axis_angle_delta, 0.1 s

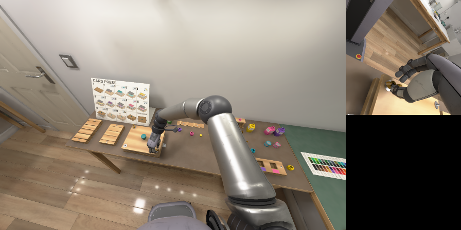R 419 61 885, 1 0 -100, -81 59 0, 15, tips 13 26 104, 20 53 105, 5 53 105, -8 33 56. Base. Head -5 49. Camera 130 -8 1494, 66 -6 -75, -9 -100 0

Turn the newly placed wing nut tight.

position: 0.0 -0.1 -0.4; rotation: -0.02 0.03 1.00 19.0; gripper: 1.6; thumb: 0.0 -0.1 0.0; index: 0.0 0.0 0.0; middle: 0.0 0.1 -0.1; ring: 0.0 0.0 0.0
base: 0.0 0.0 0.0
